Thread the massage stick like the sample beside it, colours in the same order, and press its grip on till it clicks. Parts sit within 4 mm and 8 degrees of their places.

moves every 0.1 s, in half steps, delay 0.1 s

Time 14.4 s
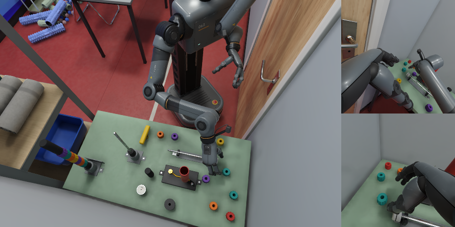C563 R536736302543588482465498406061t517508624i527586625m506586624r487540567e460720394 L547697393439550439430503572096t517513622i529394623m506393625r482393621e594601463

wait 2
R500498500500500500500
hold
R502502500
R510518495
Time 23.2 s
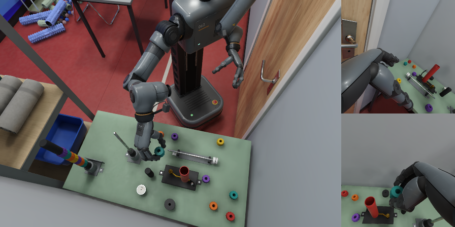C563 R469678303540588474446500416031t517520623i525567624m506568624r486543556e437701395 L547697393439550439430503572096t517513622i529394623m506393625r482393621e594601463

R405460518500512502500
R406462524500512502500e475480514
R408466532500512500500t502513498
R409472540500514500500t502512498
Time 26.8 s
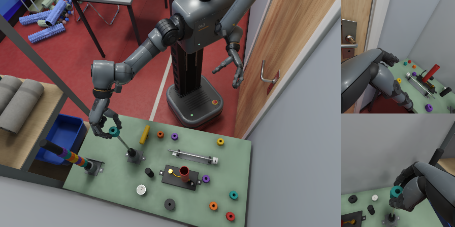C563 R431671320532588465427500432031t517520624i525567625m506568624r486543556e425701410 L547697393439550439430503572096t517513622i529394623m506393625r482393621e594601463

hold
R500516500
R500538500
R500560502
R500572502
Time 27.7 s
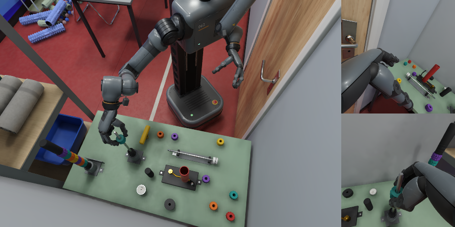C563 R431695321532588465427500432031t517520624i525567625m506568624r486543556e427713421 L547697393439550439430503572096t517513622i529394623m506393625r482393621e594601463

R500592500e515538545
R500590502e515534543
R500584502e516530539
R502578502e516524533
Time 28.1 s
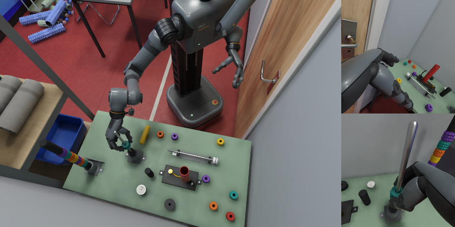C563 R431715321533588465427500432031t517520624i525567625m506568624r486543556e430722430 L547698393439550439430503572096t517513622i529394623m506393625r482393621e594601463

R502564502
R500546502t500509498i500495498m500496499
R500528502500502500500t500503500i500498500m500498500
R500512502t500499500i500500501m500500499
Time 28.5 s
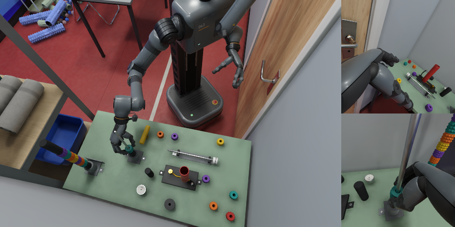C563 R431728321532588465426500432032t517520624i525568625m506569624r486543556e434726437 L547698393439550439430503572096t517513622i529394624m506393625r482393621e594601463

R502504500500500500500t500498500i500501500m500501500
Rt500498500i500501500m500502500
Rt500497500i500502499m500502500
Rt500495500i501507500m500506500r500499502
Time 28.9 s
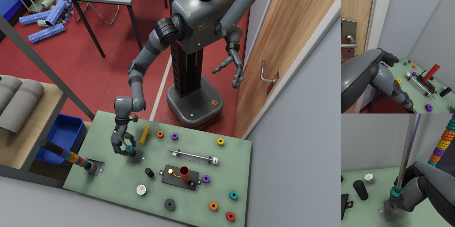C563 R431729321532588465426500432037t517518624i526571625m506572624r486543556e434727437 L547698393439550439430503572096t517513622i529394624m506393625r482393621e594601463

Rt500491500i501514499m500511500r500498505
Rt500494500i501511500r500497506
Rr500498507
R500498500i500501500r500499505
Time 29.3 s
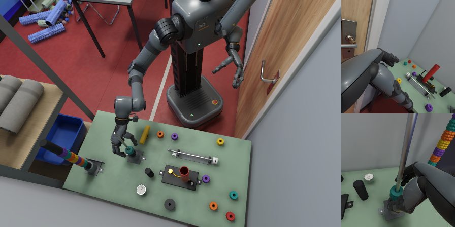C563 R431728321532588465426500432055t517511624i527583625m506582624r487540563e434726437 L547697393439550439430503572096t517513622i529394623m506393625r482393621e594601463

Rm500501500r500500504
hold
hold
hold
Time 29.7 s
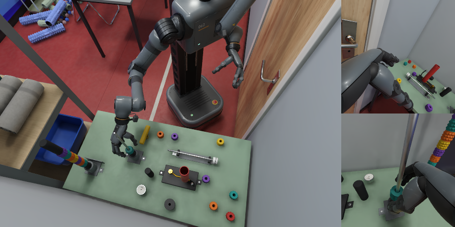C563 R431728321532588465426500432056t517510624i527583625m506583624r487540566e434726437 L547697393439550439430503572096t517513622i529394624m506393625r482393621e594601463

hold
R494498508500496500500t500497500i500503500m500503500
R485496517500490502500
R474494530500484502500
R469492540500480502500
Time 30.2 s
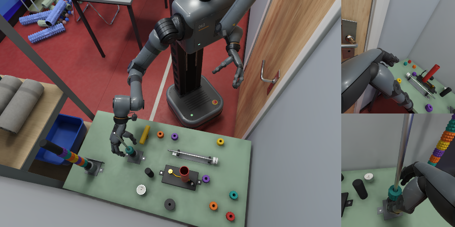C563 R430728322533588466429499430060t517508624i527585625m506585624r487540566e433726438 L547698393439550439430503572096t517513622i529394623m506393625r482393621e594601463

R475492547500478502500
R487494551500478502500
R503496554502476502500
R519500553502474502500
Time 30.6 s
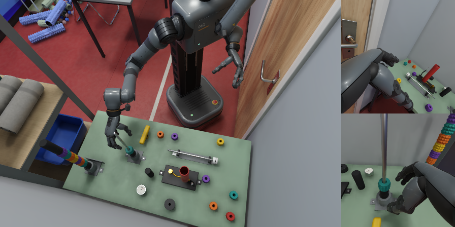C563 R425727332536589471441498419061t517507624i527586625m506586624r487540566e430724448 L547697393439550439430503572096t517513622i529394623m506393625r482393621e594601463

R531504546500474502500
R541506541500474500500
R550508529502474500500
R559512520502472502500e495492516
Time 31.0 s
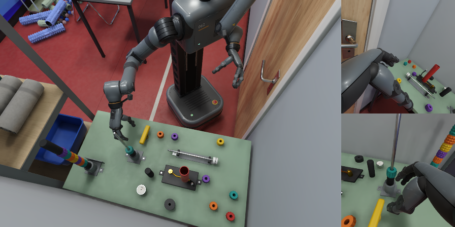C563 R431727343540589479458498409061t517507624i527586625m506586624r487540566e431723458 L547697393439550439430503572096t517513622i529394623m506393625r482393621e594601463

R567520512502468502500
R572524507502466502500
R570530502502466500500
R562538502502468500500
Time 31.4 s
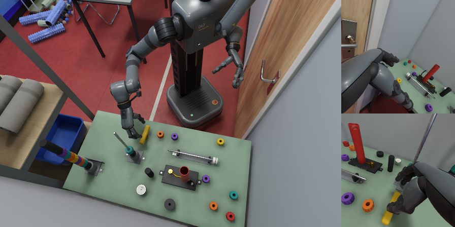C563 R446731347541590490480498402061t517507624i527586625m506586624r487540566e430723460 L547697393439550439430503572096t517513622i529394624m506393625r482393621e594601463

R548544501502472500500
R536544500500474500500
R524538502500480500500
R514528501500486500500
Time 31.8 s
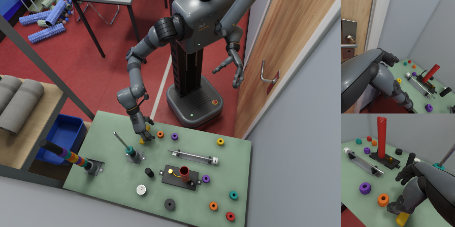C563 R457740347542591501503499400061t517507624i527586625m506586624r487540566e430723458 L547697393439550439430503572096t517513622i529394623m506393625r482393621e594601463

R506514500500492500500
R502504500
hold
hold
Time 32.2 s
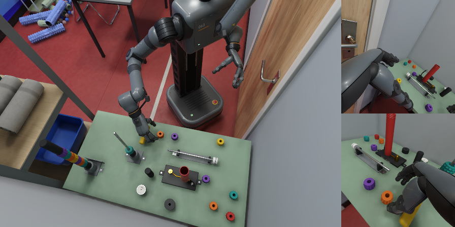C563 R459744348542591504510499400061t517507624i527586625m506586624r487540566e430723457 L547697393439550439430503572096t517513622i529394623m506393625r482393621e594601463

R508514503
R518530505t500503500i500497500m500497500
R522540505t500505500i500495500m500495500
R522542503
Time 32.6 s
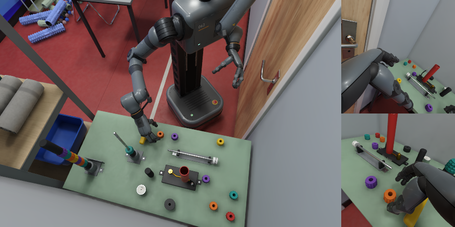C563 R461749348542591504510499400059t517509624i527584625m506584624r487540566e431724458 L547698393439550439430503572096t517513622i529394624m506393625r482393621e594601463

R518536501t500504500i500498500m500498500
R512526501t500501500i500499500m500499500
R506514500t500503500i500498500m500498500
R502504500t500509499i500494499m500495499r500500498
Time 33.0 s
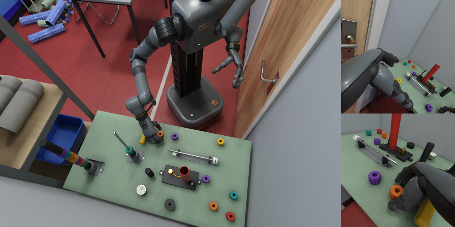C563 R465756349542591504510500400052t517513624i527581625m506581624r487540566e434726460 L547698393439550439430503572096t517513622i529394623m506393625r482393621e594601463

Rt499500500i500499500m500500501r500500501
Ri500502500m500502500r500500501
Rt500501500i500498500m500498500r500500501
Rt500505500i500495500m500495500
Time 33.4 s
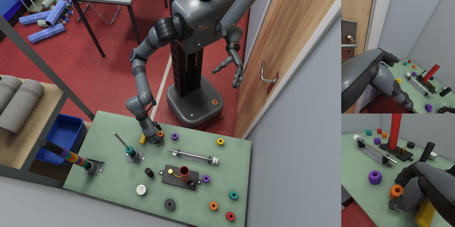C563 R465756349542591504510499400049t517514624i527579625m506580624r487540567e434726460 L547697393439550439430503572096t517513622i529394623m506393625r482393621e594601463

hold
Rt500504500i500496500m500496500
Rt500504500i500496500m500495500
Rt500504500i500496500m500495500
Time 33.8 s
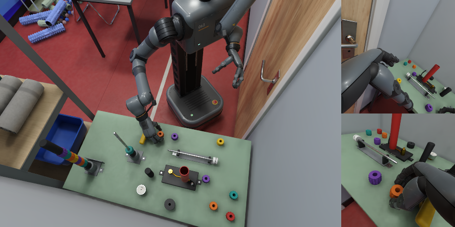C563 R465756349542591504510499400036t517521624i526573624m506573624r487540567e434726460 L547697393439550439430503572096t517513622i529394623m506393625r482393621e594601463

Rt500504500i500496500m500495500
Rt500502500i500499500m500499500
Rt501508499i500497500m500497499r500500498
Rt501514497i500495499m500495498r500500497
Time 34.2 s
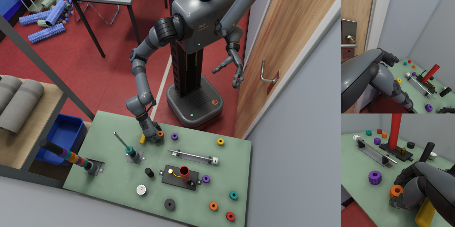C563 R465756349542591504510499400033t517521624i526571625m506571625r487540567e434726460 L547697393439550439430503572096t517513622i529394623m506393625r482393621e594601463

R500498500t501516496i500493498m500493497r500500497
R498486500500502500500t501517496i499491498m500491497r500500497
R498468500500504500500r500500497
R496448500500508500500r500500497
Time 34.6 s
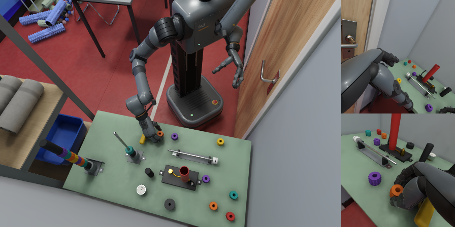C563 R464754349542591503509499400031t517523623i526571624m506571624r487540563e434726460 L547698393439550439430503572096t517513622i529394623m506393625r482393621e594601463

R490430499502510500500r500500497
R478416495502514500500
R468410492500516500500m500492498r500501497
R462408492500518500500
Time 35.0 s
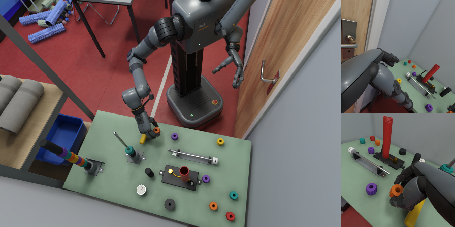C563 R460735347542591499498500400031t517523624i526570624m506570624r487541559e430723457 L547697393439550439430503572096t517513622i529394623m506393625r482393621e594601463

R458408491500520500500
R456408493500520500500r500501499
R458408495500522500500
R460406497500524500500
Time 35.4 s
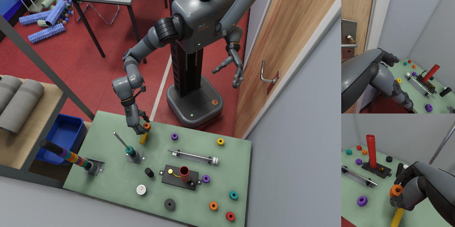C563 R452718346542591493484500401031t517523623i526570625m506571625r487542557e427720452 L547698393439550439430503572096t517513622i529394624m506393625r482393621e594601463

R462406500500524500500
R466406500500524500500
R468406496500526500500
R471406488500528500500
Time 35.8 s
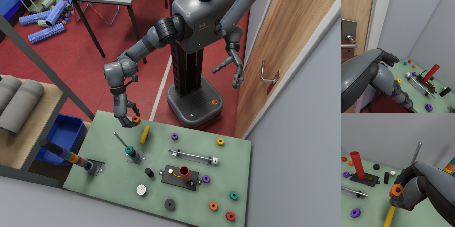C563 R444697345540591485466500406031t517523623i526570625m506571625r487542557e422715445 L547697393439550439430503572096t517513622i529394624m506393625r482393621e594601463

R471408478500530500500
R472410466500530502500
R473416454500532502500
R473426444500532500500
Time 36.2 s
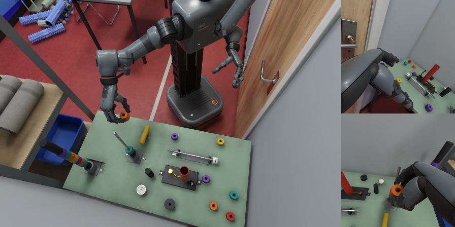C563 R436675338534591476443500418031t517523623i526570625m506571625r487542557e416699429 L547697393439550439430503572096t517513622i529394623m506393625r482393621e594601463

R478440440500532500500e489422453
R482462443500528502500
R485486449498522502500
R491504459498518500500
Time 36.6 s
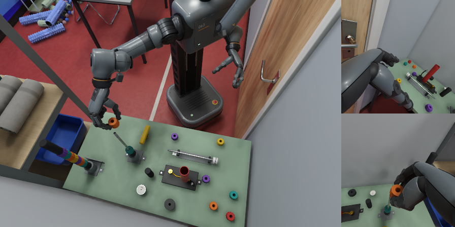C563 R432666326529591470428500430031t517523623i526570625m506571625r487542557e414687422 L547697393439550439430503572096t517513622i529394624m506393625r482393621e594601463

R496510472498512500500
R499508486500506500500
R500504498500502500500
hold
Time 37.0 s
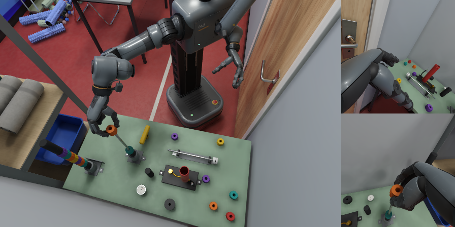C563 R431667321527591468423500436031t517523623i526570625m506571625r487542557e415683419 L547698393439550439430503572096t517513622i529394623m506393625r482393621e594601463

hold
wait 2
R502500500
R504500498
hold
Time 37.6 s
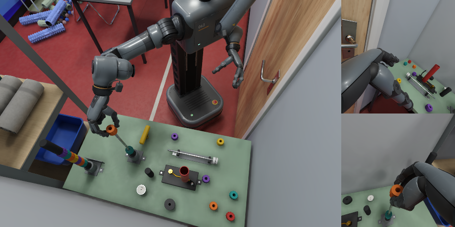C563 R431667321527591468423500436031t517523623i526570625m506571625r487542557e415683419 L547697393439550439430503572096t517513622i529394623m506393625r482393621e594601463

hold
hold
R504500502
R508500505
R508502503
